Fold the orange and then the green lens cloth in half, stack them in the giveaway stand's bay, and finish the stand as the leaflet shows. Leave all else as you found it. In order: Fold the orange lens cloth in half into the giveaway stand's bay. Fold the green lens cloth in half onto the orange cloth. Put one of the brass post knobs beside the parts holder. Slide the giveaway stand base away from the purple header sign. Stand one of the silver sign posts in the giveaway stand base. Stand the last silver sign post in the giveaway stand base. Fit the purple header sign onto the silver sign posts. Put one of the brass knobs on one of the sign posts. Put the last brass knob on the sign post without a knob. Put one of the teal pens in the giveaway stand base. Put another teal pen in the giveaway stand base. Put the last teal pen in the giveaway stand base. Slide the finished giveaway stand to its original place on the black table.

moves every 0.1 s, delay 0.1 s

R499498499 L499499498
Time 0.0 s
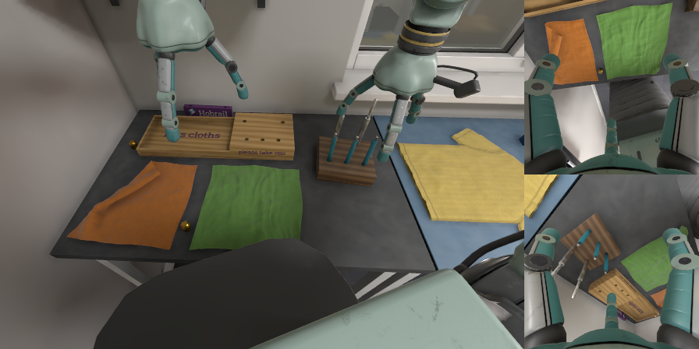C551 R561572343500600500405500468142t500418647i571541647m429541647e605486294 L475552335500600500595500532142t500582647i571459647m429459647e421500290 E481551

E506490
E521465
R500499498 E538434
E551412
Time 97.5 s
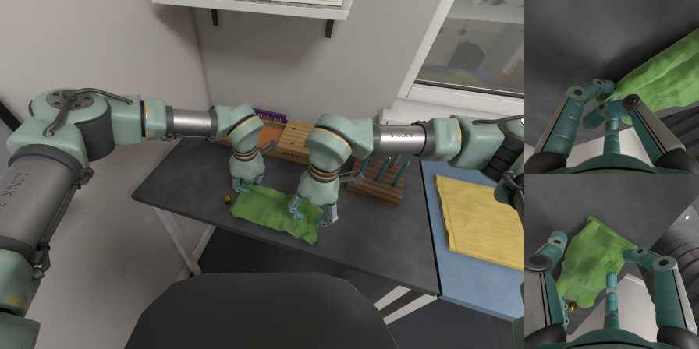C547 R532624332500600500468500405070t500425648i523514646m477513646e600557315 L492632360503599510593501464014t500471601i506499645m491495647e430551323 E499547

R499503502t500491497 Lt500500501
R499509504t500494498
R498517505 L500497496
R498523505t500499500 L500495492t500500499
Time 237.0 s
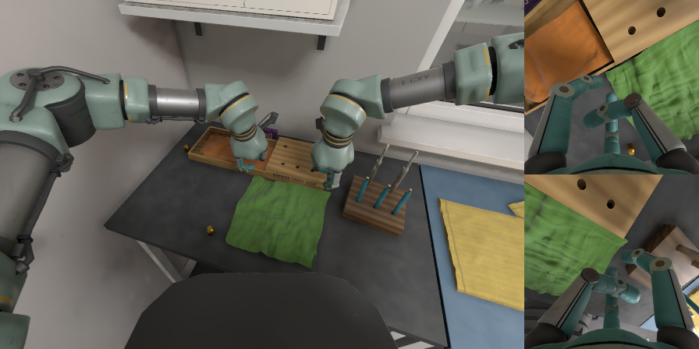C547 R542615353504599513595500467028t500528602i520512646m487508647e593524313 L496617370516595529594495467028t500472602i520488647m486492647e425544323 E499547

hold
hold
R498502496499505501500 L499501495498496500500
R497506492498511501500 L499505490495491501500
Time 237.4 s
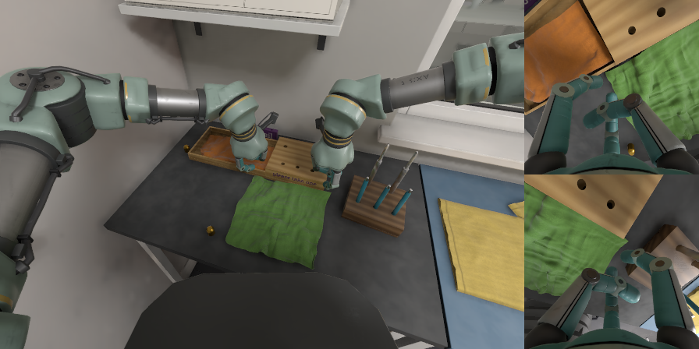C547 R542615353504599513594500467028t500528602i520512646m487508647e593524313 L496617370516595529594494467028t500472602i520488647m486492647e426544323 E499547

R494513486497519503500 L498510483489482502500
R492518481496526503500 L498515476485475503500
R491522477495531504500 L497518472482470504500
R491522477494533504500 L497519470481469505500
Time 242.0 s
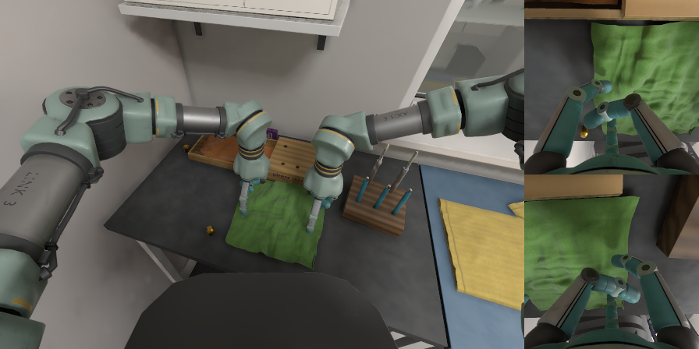C547 R537633342501600501562501422058t500528603i507504647m436537647e593538316 L494633357500600501598500520058t500472603i507496646m435463647e434552325 E499547

R499511499500500500500 L499511498
R499506499 L499507498
hold
R500500499
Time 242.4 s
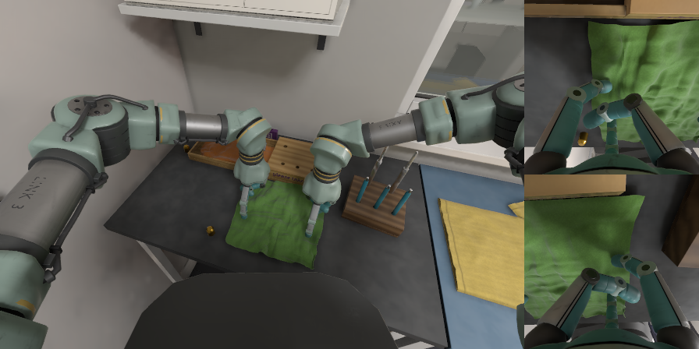C547 R537637342500600501562500422058t500528602i507504647m436537647e593542317 L494637356500600500598500520058t500472602i507496646m435463647e434555325 E499547

hold
L500499499
hold
hold
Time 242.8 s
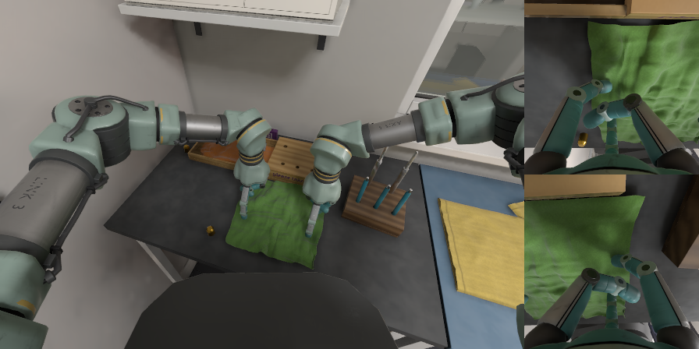C547 R537637342500600501562500422057t500528603i507504647m436537647e593542317 L494637356500600501598500520058t500472602i507496646m435463647e434556325 E499547

hold
Li497502498m507504500
Lm519511503
Lm521512503
Lm519510503
Lm518510502
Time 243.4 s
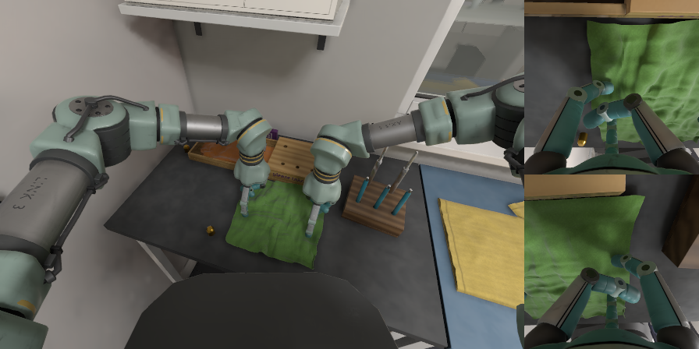C547 R537637342500600501562500422058t500528602i507504647m436537647e593542317 L494637356500600500598500520049t500472603i504497645m444468648e435556325 E499547

Lm518510501
Lm518510501
Lm518510500
Lm518510500
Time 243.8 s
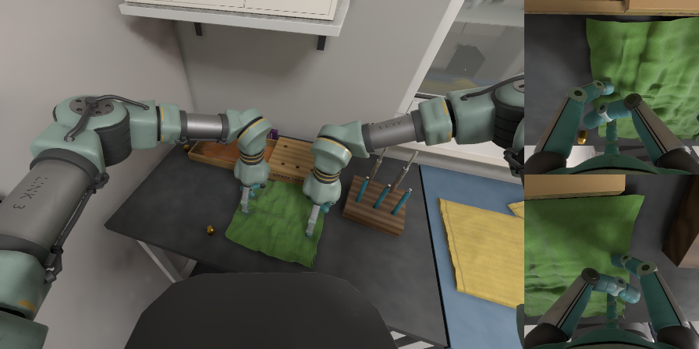C547 R537635341500600501563501422058t500528602i507504647m436537647e593540316 L494635355500600499598500521042t500472602i504498645m453473650e435554323 E499547

Lm518510500
Lm518510499
Lm518511499
Lm518511499
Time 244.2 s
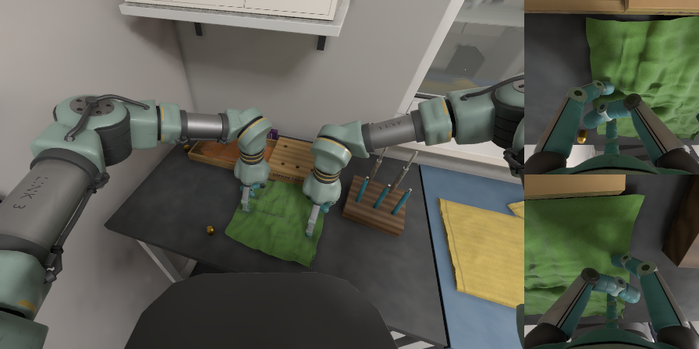C547 R537635341500600501563501422057t500528603i507504647m436537647e593540316 L494634355500600499598501521038t500472603i504498645m458476651e435554324 E499547

Lm518511498
Ri497498497m511493501 Lm518511498
Rm521487503 Lm518511498
Rm520488503 Lm518510497
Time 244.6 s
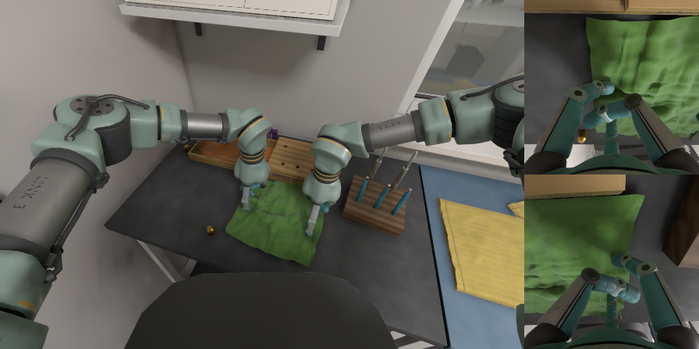C547 R537635341500600501563501422056t500528602i506504646m438536647e593540316 L494634355500600498598501521035t500472602i504498645m463478651e435554324 E499547

Rm519489502 Lm518510497
Rm518490501 Lm518510497
Rm518490501 Lm517510497
Rm517490500 Lm517510497
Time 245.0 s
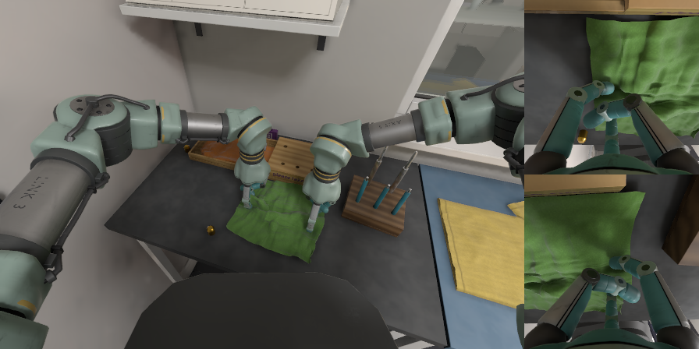C547 R537635341500600500563500422043t500528603i504502644m452527650e593540317 L494634355500600499598500521029t500472602i504498645m470483651e435554324 E499547

Rm517490500 Lm517510496
Rm517490499 Lm517510495
Rm517490499 Lm516509494
Rm517490499 Lm513508495
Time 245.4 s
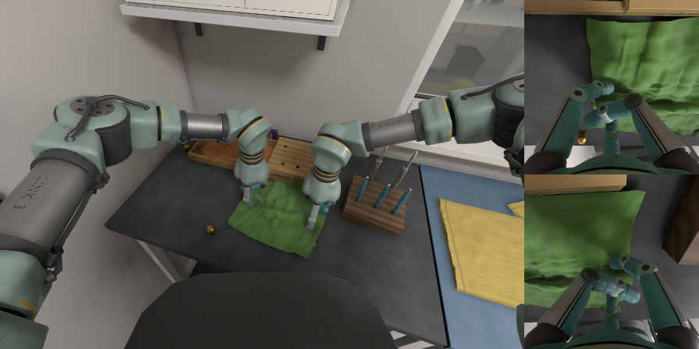C547 R537635341500600500563500422037t500528602i504502644m460523651e593540317 L494635355500600499598500520019t500472602i504498645m483490649e435554324 E499547

Rm517490499
Rm517490498
Rm518490498
Rm518490497 Lt500500499
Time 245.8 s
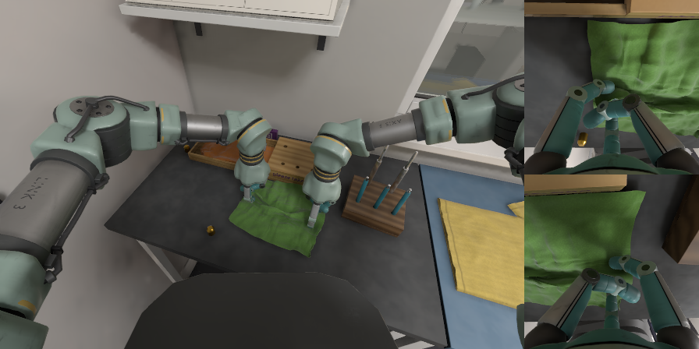C547 R537634341500600499563500422033t500528602i504502644m465520651e593540316 L494635355500600500598500521014t500472603i505499645m490495647e435554324 E499547

Rm517490497 Lt500500498
R501501502m517490496
R501500501m517491496
R501499501m516491496 Lt500500501
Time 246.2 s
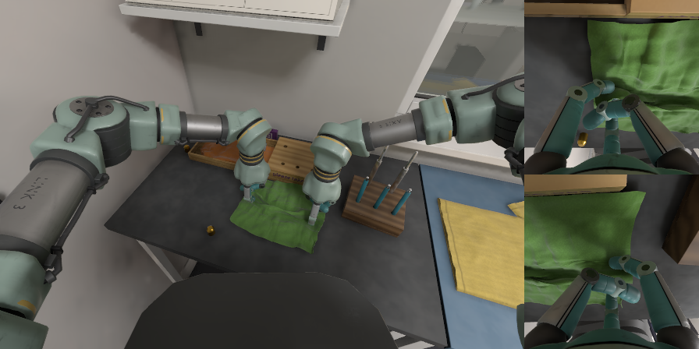C547 R537634341500600500563500422025t500528602i504502644m475514650e593540316 L494635355500600500598500521014t500472601i505499645m490495647e435554323 E499547

R500497499m514492496
Rm510494496
Lt500500501
Rt500500499
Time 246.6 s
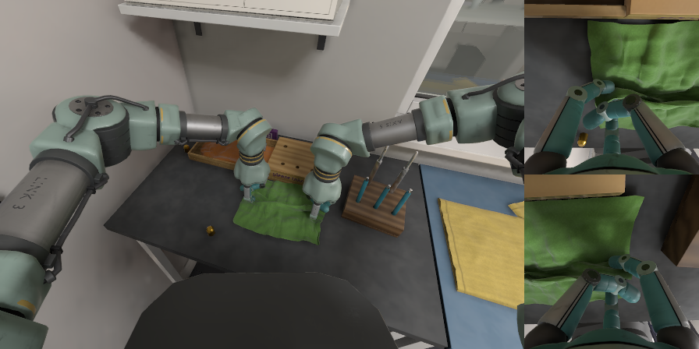C547 R537636342500600501562500422014t500528603i505501644m490505647e593541317 L494637356500600500598500520014t500472602i505499645m490495647e435556325 E499547

Rt500500498
Lt500500499
R499498499 L499498499t500500498
R499496499t500500501 L499496499
R499493499 L499492498
